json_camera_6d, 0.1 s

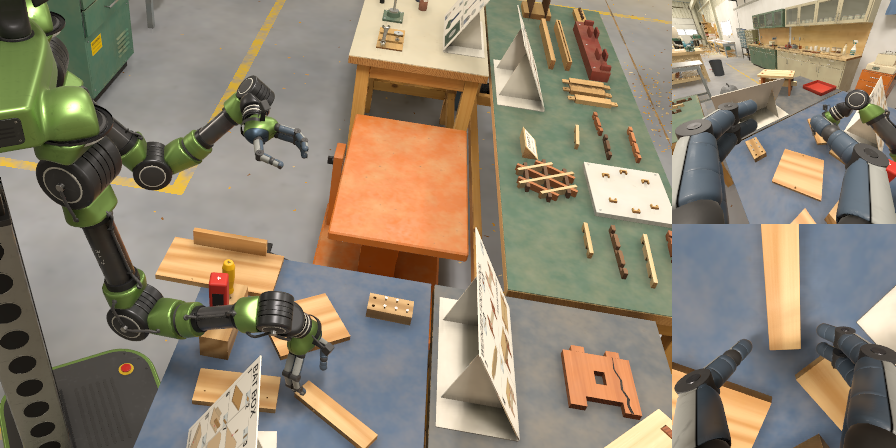R -58 346 1543, 10 87 48, -61 43 -66, 71, tips 0 -45 145, 12 43 146, -12 44 146. L -107 -159 1603, 67 62 -41, -73 46 -51, 59, tips 0 38 145, 12 -37 146, -12 -37 146. Base. Camera 2108, 9 -76 -64
{"right": {"position": [-0.058, 0.346, 1.543], "rotation": [0.783, 0.225, -0.580, -0.614, 0.433, -0.660], "gripper": 0.071, "thumb": [0.000, -0.045, 0.145], "index": [0.012, 0.043, 0.146], "middle": [-0.012, 0.044, 0.146]}, "left": {"position": [-0.107, -0.159, 1.603], "rotation": [0.127, -0.638, -0.759, -0.730, 0.458, -0.507], "gripper": 0.059, "thumb": [0.000, 0.038, 0.145], "index": [0.012, -0.037, 0.146], "middle": [-0.012, -0.037, 0.146]}, "base": [0.000, 0.000, 0.000]}

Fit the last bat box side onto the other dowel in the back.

{"right": {"position": [-0.058, 0.347, 1.543], "rotation": [0.767, 0.402, -0.500, -0.641, 0.439, -0.629], "gripper": 0.071, "thumb": [0.000, -0.044, 0.145], "index": [0.012, 0.043, 0.146], "middle": [-0.012, 0.043, 0.146]}, "left": {"position": [-0.107, -0.159, 1.603], "rotation": [0.126, -0.639, -0.759, -0.730, 0.458, -0.507], "gripper": 0.059, "thumb": [0.000, 0.039, 0.145], "index": [0.012, -0.037, 0.146], "middle": [-0.012, -0.037, 0.146]}, "base": [0.000, 0.000, 0.000]}
